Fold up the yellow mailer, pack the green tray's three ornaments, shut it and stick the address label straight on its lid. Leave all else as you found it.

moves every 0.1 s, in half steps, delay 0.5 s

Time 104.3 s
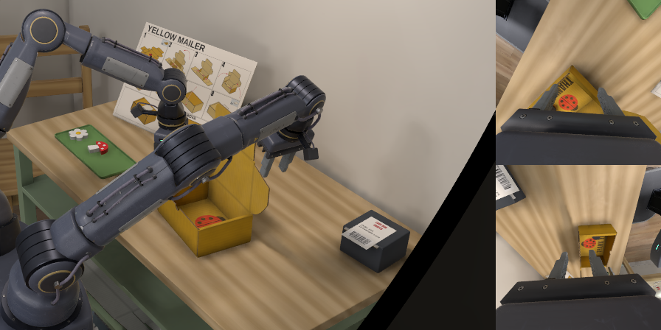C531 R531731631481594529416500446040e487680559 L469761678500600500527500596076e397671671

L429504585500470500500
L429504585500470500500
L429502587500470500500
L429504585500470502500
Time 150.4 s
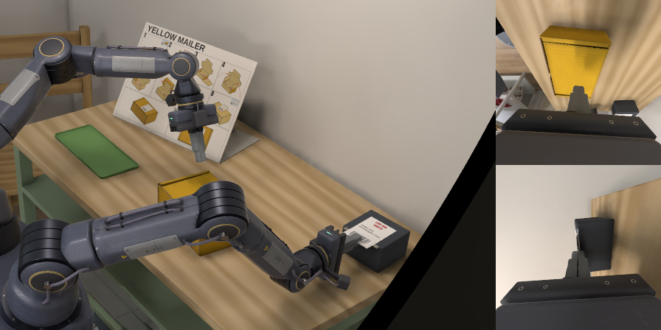C531 R584770626572508569494600495000e502706553 L490750670523590463585500553000e398701698

R498498500
hold
hold
hold
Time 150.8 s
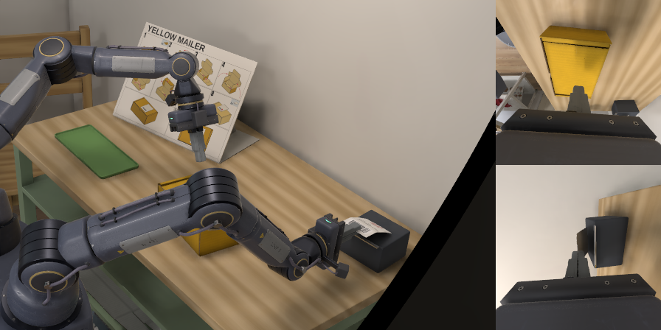C531 R582760624572508569494600494000e499697551 L490750670523590463585500553000e398701698

hold
R498496500
hold
hold
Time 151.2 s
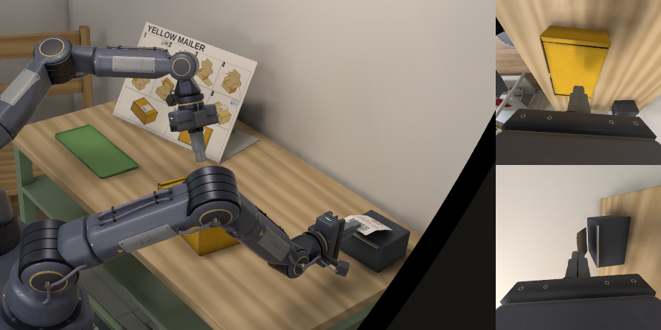C531 R582759624572509569494600494000e498696550 L490750670523590463585500553000e398701698

hold
R465474509
R430452518
R409452524498504500500
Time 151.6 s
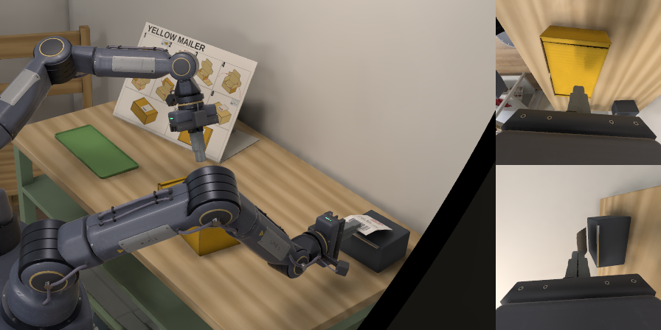C531 R582759624572509569494600494000e498696550 L490750670523590463585500553000e398701698

R403472525498506502500e463450511
R401486525498508502500e469460516
R403490525498508502500
R401488525498506502500
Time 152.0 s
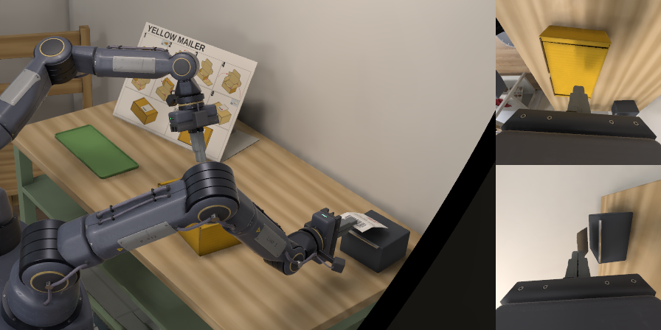C531 R577756625572508569494600494000e497694550 L490750670523590463585500553000e398701698

R399490526498506502500
R399490526498506502500
R401490525498508502500
R401492525498508502500
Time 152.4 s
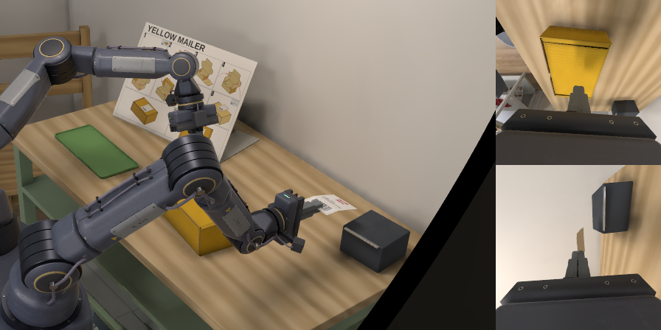C531 R557750630575510565492599493000e489682552 L490750670523590463585500553000e398701698

R399494526498506500500e481490540
R401496523498506500500e484496542
R398496522498508502500e483496550
R400498521498508502500
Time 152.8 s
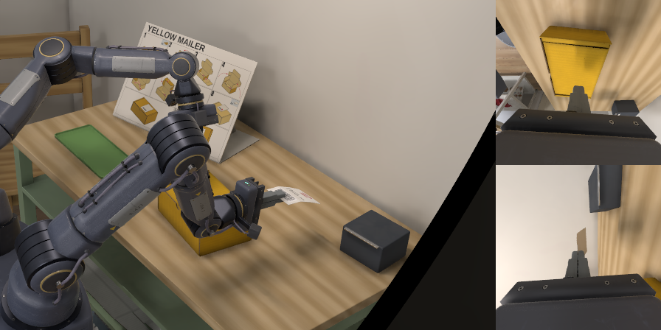C531 R536749636578513561490599492000e482675558 L490750670523590463585500553000e398701698

R398498522498506502500
R398500522498506502500
R406504520498508502500
R435530521
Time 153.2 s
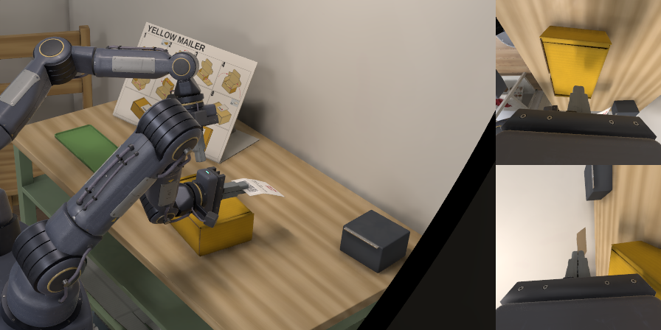C531 R515748641581515557488599491000e477672566 L490750670523590463585500553000e398701698

R469556520e511554575 L503500495
R490566512 L525508483
R498556502 L547518468
R500544498 L555524459e558528474
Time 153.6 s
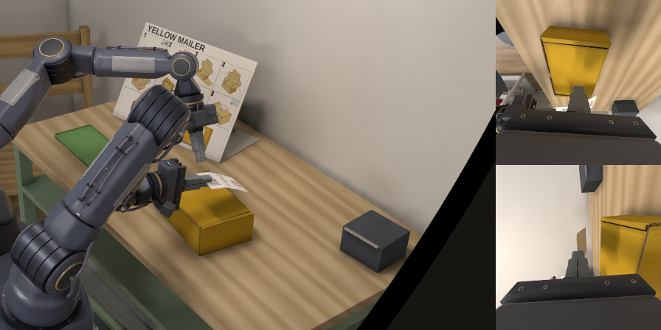C531 R493748646583517553486599491000e472672579 L490750670523590463585500553000e398701698

R500532498 L553528457
R500516498 L543536459
L531540461
L517528474
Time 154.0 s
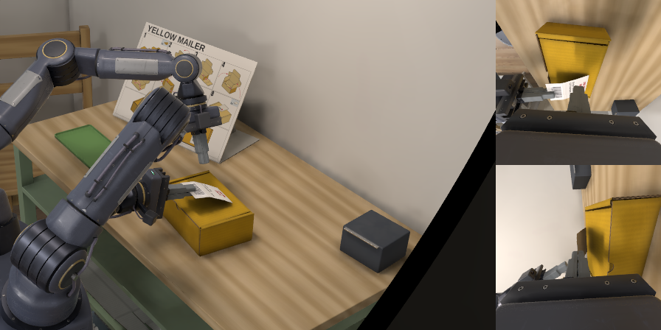C531 R487759649584518551485598490000e471681595 L493751668523590463585500553000e400702697

hold
hold
hold
hold
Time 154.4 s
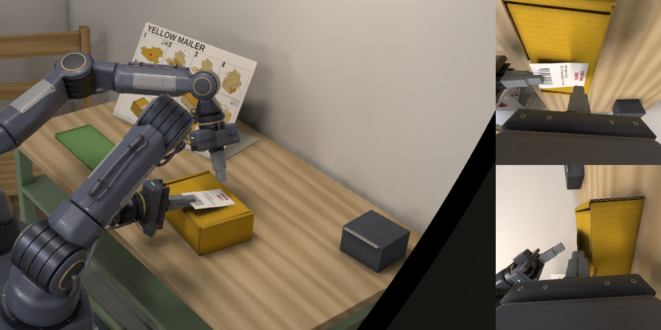C531 R487765649584517551485598490000e473687601 L504758660523590463585500553000e412707692

hold
hold
hold
L500520498
L499538496
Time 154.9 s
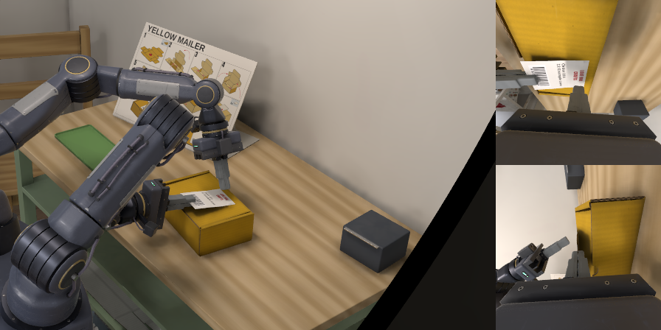C531 R487765649584518551485598490000e473687600 L505761658523590463585500553000e414708691

R500500500 L497540496
L498526498
L498514498
R497498496500500500516
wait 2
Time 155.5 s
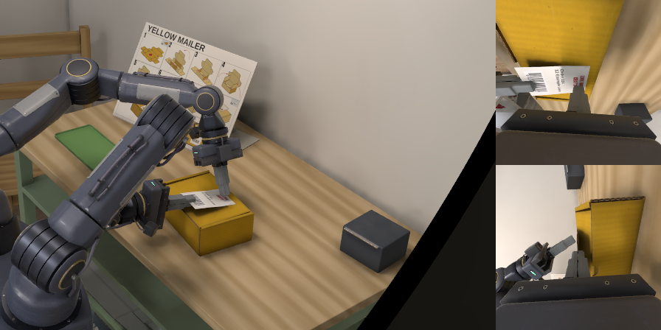C531 R487765649584518551485598490000e473687600 L506765657523590463585500553000e415710691

hold
hold
hold
R498498498
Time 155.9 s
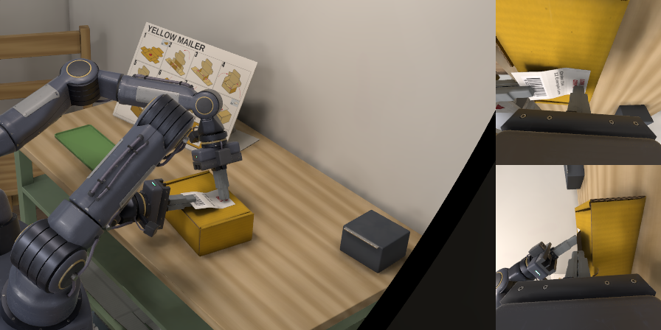C531 R487765649584518551485598491000e473687600 L505768657523590463585500553000e414711692

R488498492
R475496485
R468494482
R473490477 L500506500
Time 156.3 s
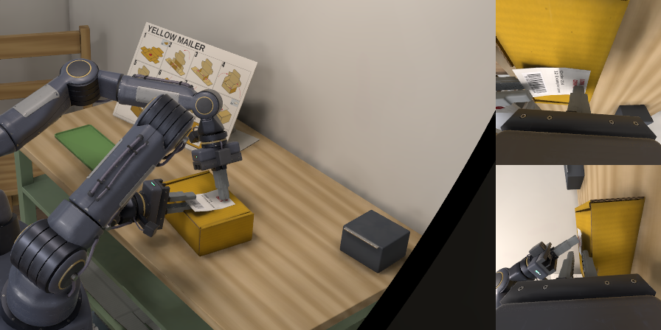C531 R487765649584518551485598490016e473687600 L505768657523590463585500553000e414711692

R498478460e507482472 L500494500
R523464442500500502540e518460435 L495484497
R542458435497500507540e517434397 L469482477
R549458438492500514540e504422365 L442492462
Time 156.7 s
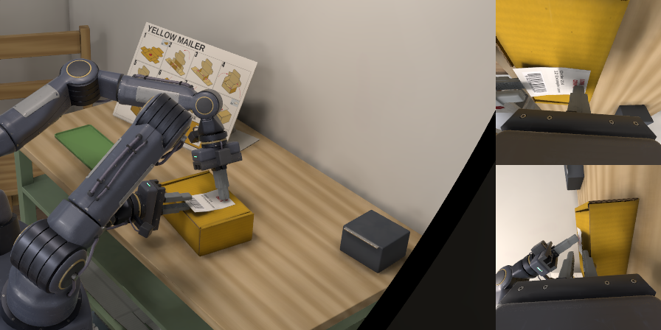C531 R484764647584518551485598490016e472687601 L505768657523590463585500553000e414711692

R554460443487500519540e485418340 L454510472
R557462446486500521540e461424332 L482522489
R561464445484500523534e438434339 L498518498
R559466446484500523500e420450359 L500506500
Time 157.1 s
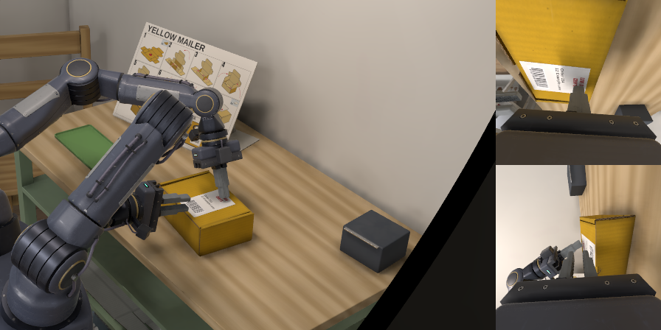C531 R484760639584518551485598490016e472682595 L505767657523590463585500553000e414711691

R560464443485500525500e411462379
R553466449488500523500e420478412
R535476469492500514500
R509492492 L498504500
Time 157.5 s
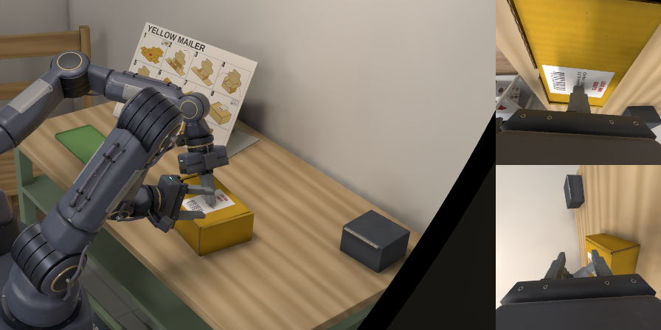C531 R497751626580535549471594482058e469666563 L497768652523590463585500553000e409708695

L496494499
L489482494
L465480478e479484508
L447490468e468482514
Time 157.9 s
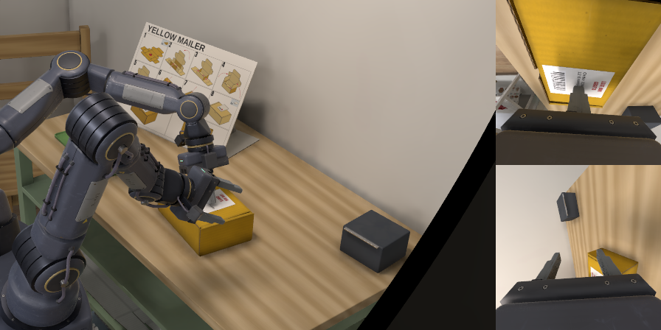C531 R510744614573552544456586473070e452657538 L497768652523590463585500553000e409708695

L459510475
L484522491
L498518498
hold
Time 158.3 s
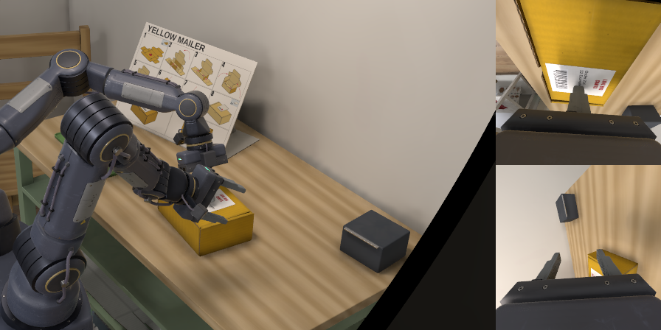C531 R510743615573553544455585472070e450657536 L496766651523590463585500553000e408707695

hold
hold
hold
L498498500500500500540
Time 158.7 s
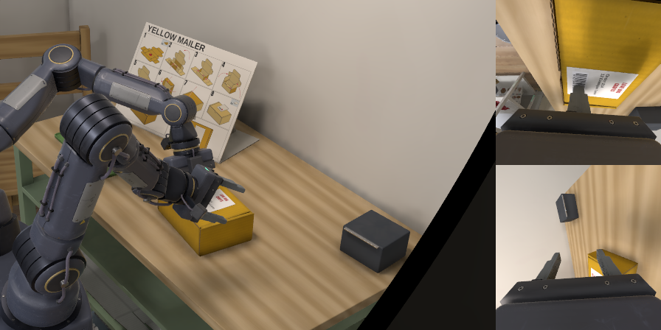C531 R510743615573553544455585472070e450657536 L489768647523590463585500553000e403705697

L492464510500500500540
L482428524500500500540
L466420545500500500540
L451436561500500500540
L444446570500500500540e435484523
L445450572500502500540
L443452574500502500528
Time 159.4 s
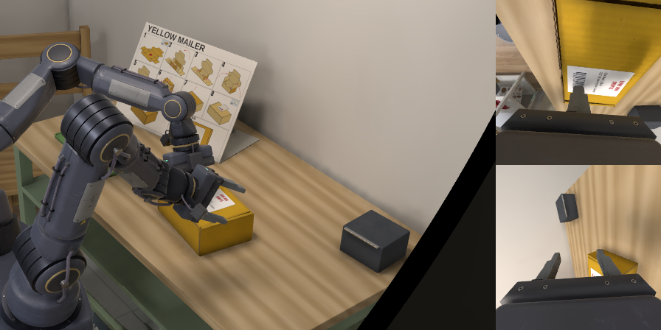C531 R510744615573553544455585472070e450657536 L488764649523590463585500553000e402704697

L446456568
L465472541
hold
L500500498500500502500
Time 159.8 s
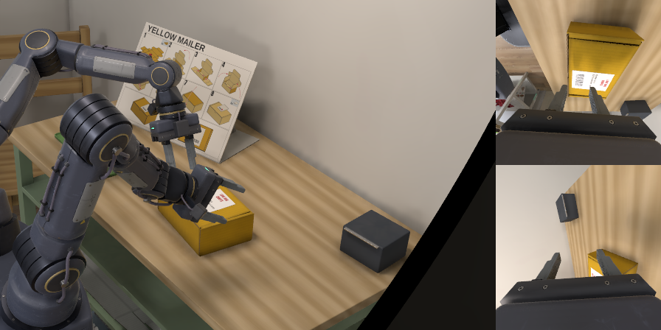C531 R510743615573553544455585472070e450657536 L478750662523590463585499553049e390697700

L500500498
hold
hold
hold
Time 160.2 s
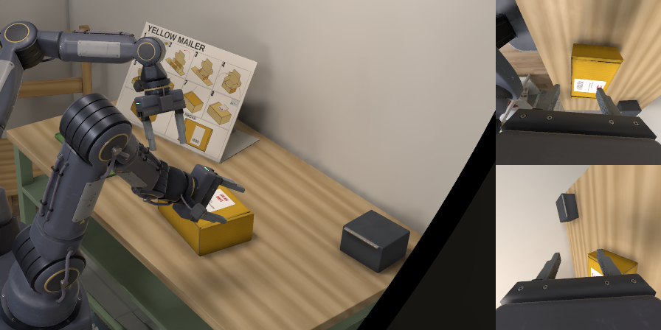C531 R510743615573553544455585472070e450657536 L470743674523590463585499552070e378694702

hold
hold
hold
hold
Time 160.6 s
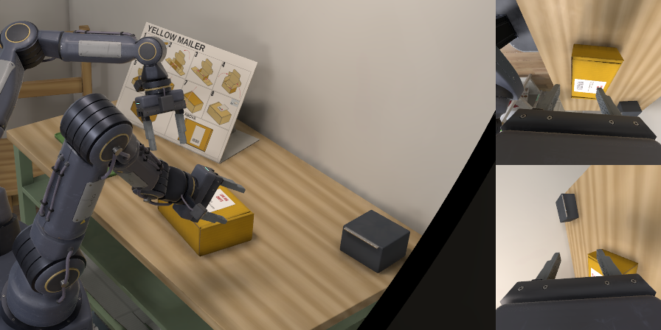C531 R510743615573553544455585472070e450657536 L470743674523590463585500552070e378694702

hold
hold
hold
hold
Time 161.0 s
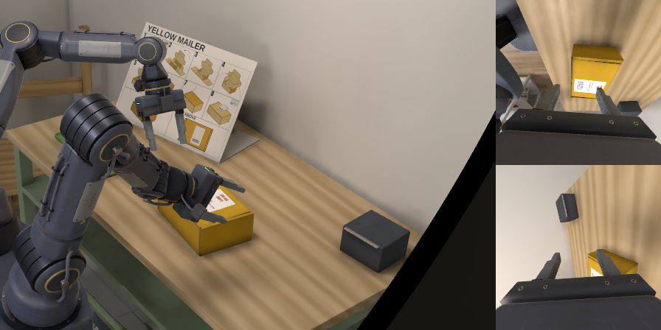C531 R510743615573553544455585472070e450657536 L470743674523590463585500552070e378694702

hold
hold
hold
hold
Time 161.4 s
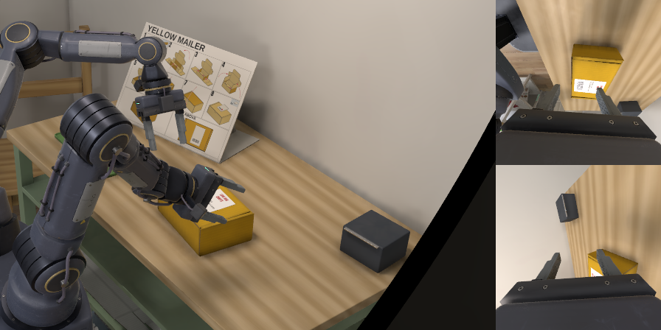C531 R510743615573553544455585472070e450657536 L470743674523590463585500552070e378694702

done
